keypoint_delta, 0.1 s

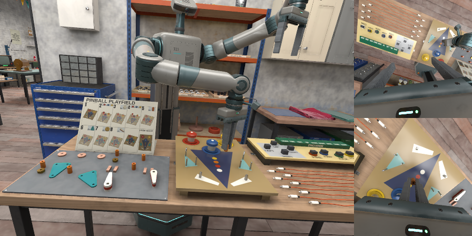R 232 319 670, -1 100 0, -83 0 -56, 15. L 483 -81 839, 0 100 0, -87 0 -49, 128. Base. Camera 452, 2 30 95, 100 -7 0

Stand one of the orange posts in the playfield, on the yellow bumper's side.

R563501535488500492513500508 L500500500 B500500500
